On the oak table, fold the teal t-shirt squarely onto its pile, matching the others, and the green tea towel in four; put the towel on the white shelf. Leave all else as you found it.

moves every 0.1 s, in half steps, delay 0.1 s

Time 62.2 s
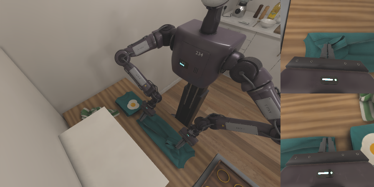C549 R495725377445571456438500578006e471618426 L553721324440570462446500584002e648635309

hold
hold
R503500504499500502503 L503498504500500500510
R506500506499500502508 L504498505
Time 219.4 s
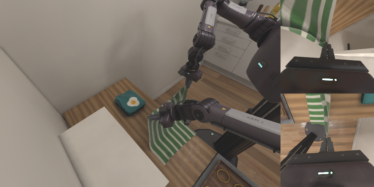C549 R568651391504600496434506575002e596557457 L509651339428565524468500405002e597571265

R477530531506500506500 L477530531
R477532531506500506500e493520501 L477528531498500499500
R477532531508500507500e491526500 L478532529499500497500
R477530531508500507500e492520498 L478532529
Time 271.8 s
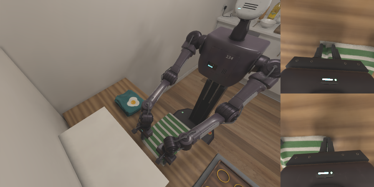C549 R499730344487598485434503575002e551663428 L529730308488599490434500575032e616659351

L509478496499486502500
L508472498499482502506
L508474498497478501500
L508478498497476501505
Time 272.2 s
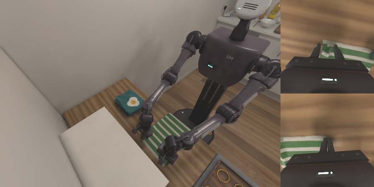C549 R499730344487598485434503575002e551663428 L530726306488599488427499568044e618662351

L506484497499474502500
L505490498499472502505
L505492498497470501500
L505494498497468501505
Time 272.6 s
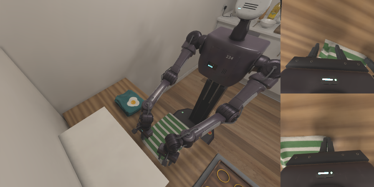C549 R499730344487598485434503575002e551663428 L531722305490598485415499552054e619663352

L505494498499464502500
L505494498499460502505
L504494497497456501500
L504496497498458499500
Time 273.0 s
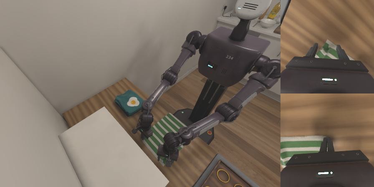C549 R499730344487598485434503575002e551663428 L532722304494598481404499527064e618663353

L503496499498476499500
hold
hold
L506498501500500500500
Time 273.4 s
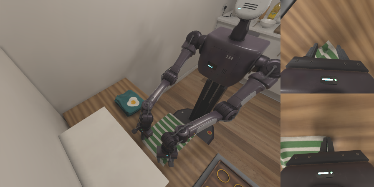C549 R499731344487598485434503575002e551663428 L532721304498598479400500507064e616660353

L504500502
L501512503
L496524503
L498528504
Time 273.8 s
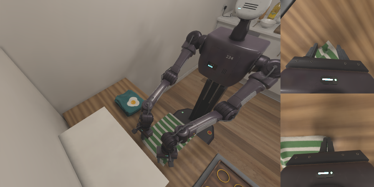C549 R499730344487598485434503575002e551663428 L531723304498598479400500507064e615660353

L501524503
L504520502
L504516502
L505512503
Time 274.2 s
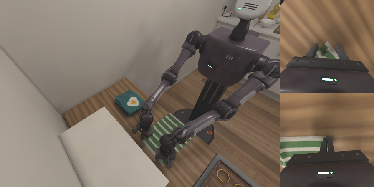C549 R499730344487598485434503575002e551663428 L530729304499598479400500507064e612656354

L505508503
L505506503
L507504504
hold
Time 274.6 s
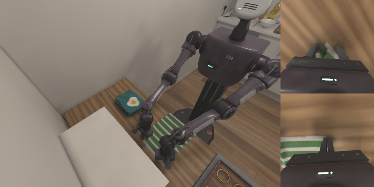C549 R499730344487598485434503575002e551663428 L530732304499598479400500507064e610654354

hold
L507502504500500500492
L508502507499500502485
L509502509
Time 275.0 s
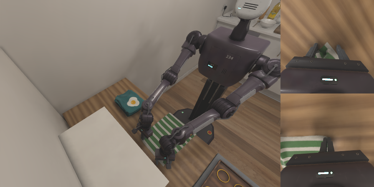C549 R499730344487598485434503575002e551663428 L530732304499598479400500507064e610653354

L508502511500500500478
L508502511
L505502512502500501480
L505502512
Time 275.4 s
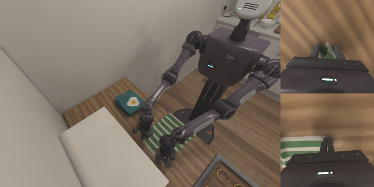C549 R499730344487598485434503575002e551663428 L531732304498598478400500507043e612656354

L505502512502500501490
L504502514502500501490
L504502514502500501494
L504502514
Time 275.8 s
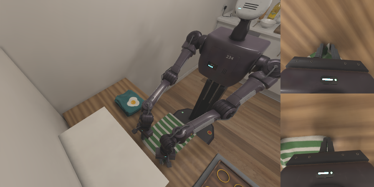C549 R499730344487598485434503575002e551663428 L531732305498598479400500507026e612657355

L504502514502498501493
hold
L505500512502500501495
L505500512
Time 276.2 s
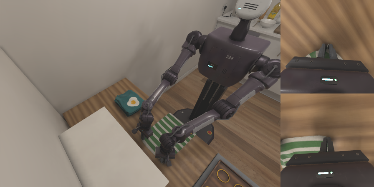C549 R499730344487598485434503575002e551663428 L531732307498598479400500507013e613658355

L503500511500500500495
L503500511
L504500509
L505500507
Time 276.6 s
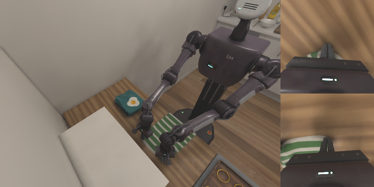C549 R499730344487598485434503575002e551663428 L531732308498598479400500507003e613660356

hold
hold
hold
hold
R503494504 L507492504
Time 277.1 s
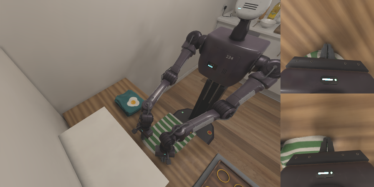C549 R499730344487598485434503575002e551663428 L531732309498598479400500507003e614660356

R503490504 L507484504
R504486505 L506478501
R508484507499500502500 L507476504497502501500
R511482508498500504500 L511474506495504502500
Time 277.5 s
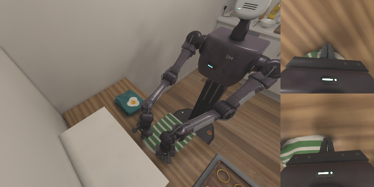C549 R499728345487598484434503575002e551663428 L531729309498598479400500507003e615662356

R515478510497500505500 L516474509495504502500
R519476515496500507500e506520519 L518472510493504501500
R521476516496500507500 L517472511491506500500
R512484511 L511484508
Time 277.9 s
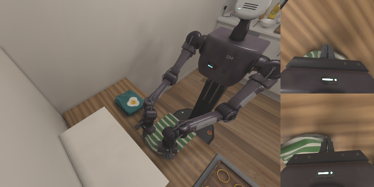C549 R502724347482597482434502575002e553669433 L534723311496596474401499511003e621668356

hold
R503498499500500500500
R503498499
L504496502
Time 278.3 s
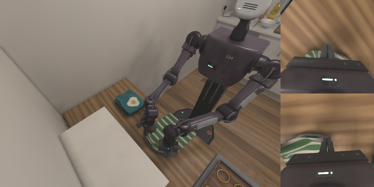C549 R503723348482597482434502575002e554671435 L534722311497596473401500512003e623669356

hold
hold
hold
R512484511496500503500 L511486508497506501500
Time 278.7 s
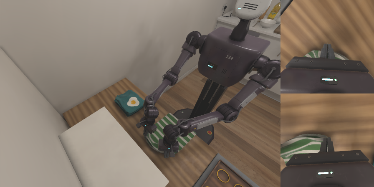C549 R503723348482597481434502575002e554671435 L535722312496596473401500512003e623669356

R524470520494500506500 L523472517493512501500
R530464525493500508500 L529466522490514501500
R531464523493500508500 L529466522490514501500
R529466522493500508500 L527468521490514501500
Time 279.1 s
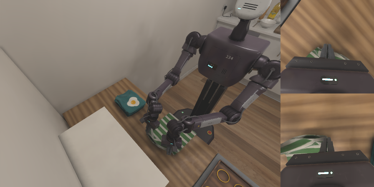C549 R508717352477595477434502575002e558676439 L539716315493594468402499521003e629674356

R529466522493500510500 L525470520490512501500
R528466524493500510500 L527470521489512503500
R528466524493500510500 L529468522489514503500
R528464524493500510500 L529466522489514503500
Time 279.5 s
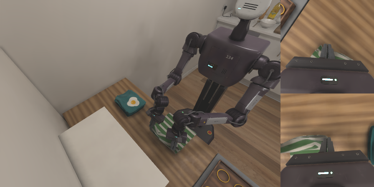C549 R514709357471591472434502575002e565682446 L545709320487591461405499530003e639678354

R530464525492500511500 L528464524488514505500
R528462524490500510500 L528462524485514506500
R527460526490500510500 L528460524485514506500
R527460526489500512500 L529462522485514506500e537502486
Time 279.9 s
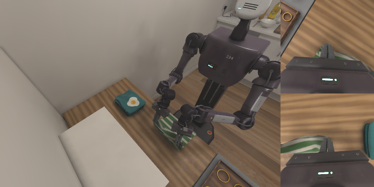C549 R520701362463586465434502575002e569686454 L551701325479586454409499541003e648680350

R526466523491500513500 L527468521485514506500e537500486
R516480516 L517482514e522498489
L506496506
R500500500498500499500 L500500500500500500500
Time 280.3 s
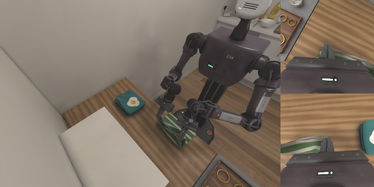C549 R524695366457581461433501575002e569687462 L555696329472581449412500548003e656680347

hold
R502498501
hold
hold
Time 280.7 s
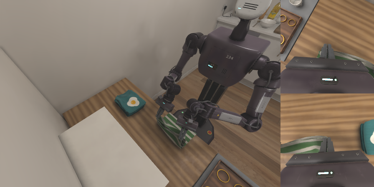C549 R524695366458581460433502575002e569687462 L555696328472581449412500548003e656679346

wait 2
L502498501
hold
R509498509498500504500 L510500507496504503500
R519496519493500510500 L522502519490508506500
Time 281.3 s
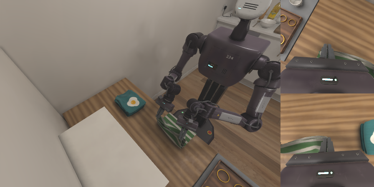C549 R524695366457581460433502575002e569687462 L555696329472581449412500548003e656680346

R530498525489500512500 L530504525486510509500
R533502527489500512500 L530508528487510511500
R530508525489500512500 L529512527489512512500
R530512521490498510500 L526514523492514514500
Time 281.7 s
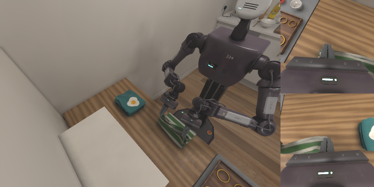C549 R531695371450573454434501575002e557681478 L561698334462574444416498555003e665674338

R528516520491498509500 L523514521494514515500
R524516520493500508500 L522514519495512513500
R518514517493500508500 L520512518497510510500
R519514515494498506500 L519514519495510509500
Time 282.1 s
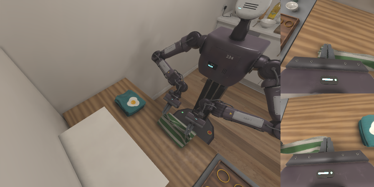C549 R536699375445567450433501574002e535660486 L566701338449566445422493563003e672660324

R521516516494498506500 L516514520497510510500
R520520518494500506500 L516514516496508507500
R518518517495500504500 L518516521496508507500
R518518517497500505500 L520514518496508507500e430410478
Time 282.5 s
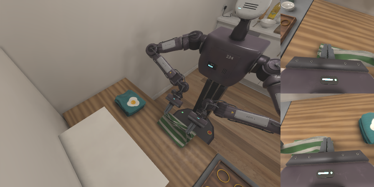C549 R539702378442561446433502574002e522640478 L569704342441561446427489568003e666642314

R519520519496500507500 L523518517496508507500
R520520522495500509500 L524520515494506506500
R519522524494500511500 L527520513492504507500
R521526525493502510500e521464398 L529522513489502508500
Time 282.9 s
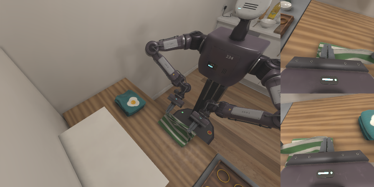C549 R543706382439556444433502574002e519624459 L574708345435555448432488572003e645621313

R524528527492502511500e526496418 L530524516487502507500
R526530528492500511500e526528439 L537532516486502504500
R528530524492502511500e524550456 L533532518485500506500
R526532523490502510500e523560469 L527530521487496507500e488578514
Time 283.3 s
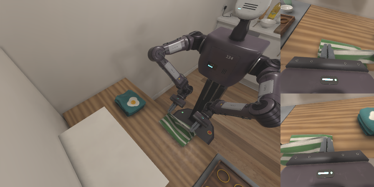C549 R549713387435546440432501573002e524620438 L579713349430545445435490575003e625617322

R524534522490502510500e523564478 L525530520487494507500e497578514
R515522515e515544490 L517520514e499546511
L508506507497498501500
R500500504500502500500
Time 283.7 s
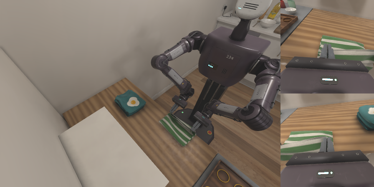C549 R553718390432539438432501574002e529632432 L583718352429538441434493574003e623631326

hold
hold
hold
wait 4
R489484494506498497500 L491484491506502494500
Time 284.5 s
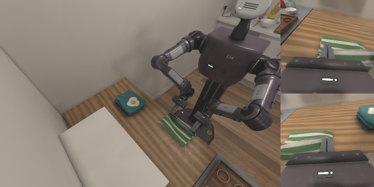C549 R553718390432539438433501574002e529632432 L583718352429538440433493574003e623631326

R480468487512494491500 L483470482510506490500
R475464484514494487500 L479464480511506488500
R475464484513494489500 L480466482512506486500
R476464482513492489500 L480466482512506486500
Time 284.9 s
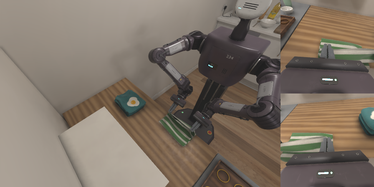C549 R549712387438548438429500571002e525623436 L580713349430547446436493577003e625621323

R476464482513492489500 L478466481512506486500e542432482
R476466482513494489500e478462570 L477468479512506486500e558444477
R476466482514494487500e478482588 L476468480512508486500e572462473
R472464480516488488500e480488596 L474466481515508485500e587480470
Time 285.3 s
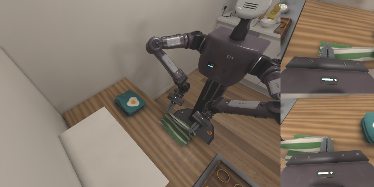C549 R544705382446559440425500566002e521611447 L574706344433559454439492579003e634607318

R473462479517484489500e487492591 L473464479517508484500e589498473
R473462479517482489500e493500576 L474464477517510484500e579500479
R469462477518482487500e497494555 L472464476517510484500e561502488
R469466477518482487500e503478529 L470466475517508486500e541502492
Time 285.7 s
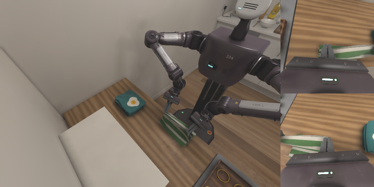C549 R538698377460571442417499556002e518610466 L568699340438572467443489582003e652605312

R467468477517482489500 L471470473517508484500e530504496
R468474476517482489500 L471476473517508484500e515508497
R467482473519484490500 L471484473517508486500
R465492472515486492500 L469492469513506489500
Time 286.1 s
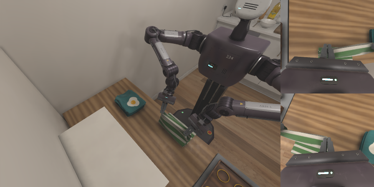C549 R531692371474582448411500545002e518605470 L562695334446582481446484583003e658606311

R465500472512488495500 L467498469508502489500
R462508473509490496500 L464506469507502490500
R459516471509490496500 L463512468507502492500
R459524466511490497500 L463520467507502492500e457510508
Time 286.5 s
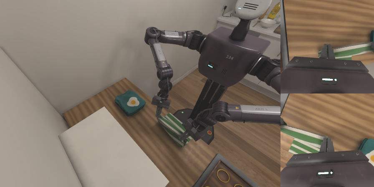C549 R523694365482587454407500537002e519604464 L554696328453587488446483583003e653607312

R461526467510492499500 L465522468507502492500e456510510
R476516482505494498500 L479514480e471508507
L495502493
R500496504
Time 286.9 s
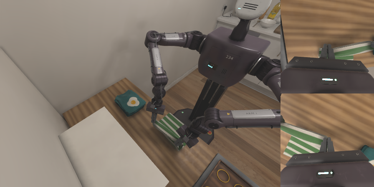C549 R517699359486590459405500533002e519606456 L548701322457590491446482582003e645608313

hold
hold
hold
L499496497
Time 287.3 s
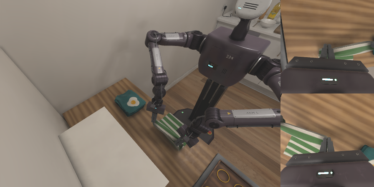C549 R517699359486590458405500533002e519606456 L548701323457590491446482582003e646608313

hold
hold
hold
hold
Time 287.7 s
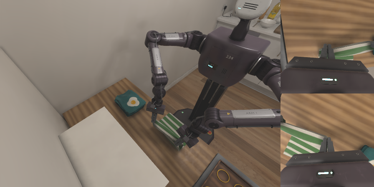C549 R517699359486590458405500533002e519606456 L548701322457590491446482582003e645608313

R500496504499500502500 L503494499
R509492512495500502500 L511490508499502506500
R522488523491498504500 L524488518497502510500
R528486529488498505500e496498537 L533488523498500512500
